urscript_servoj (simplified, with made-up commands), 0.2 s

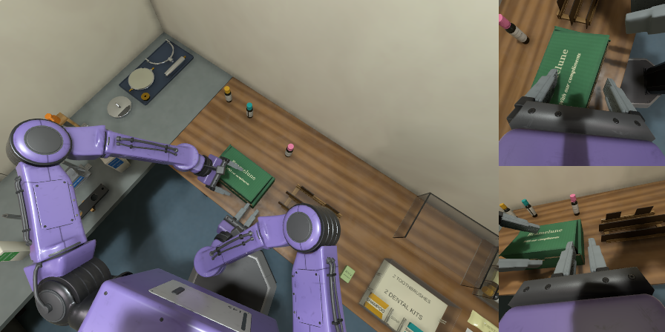R joints 97 -15 49 117 -7 139 103, 368 -2 130, 87 -23 -43, -26 -97 0, 26. L joints 116 37 28 113 -7 -16 75, 450 101 103, 9 -62 -78, -97 12 -21, 88. Torso joints 816. Base. Camera 274 -57 958, 28 13 -95, 36 -93 -3
right: servoj([1.6864, -0.2638, 0.8600, 2.0398, -0.1160, 2.4223, 1.8032])
right: rq_move(184)
left: servoj([2.0302, 0.6521, 0.4864, 1.9636, -0.1231, -0.2780, 1.3163])
left: rq_move(17)
set_torso([0.816])
set_base([0.000, 0.000, 0.0000])

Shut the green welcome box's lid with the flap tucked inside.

left: servoj([2.0048, 0.6362, 0.4866, 1.9530, -0.1145, -0.2505, 1.3247])
set_base([0.000, 0.000, -0.0003])
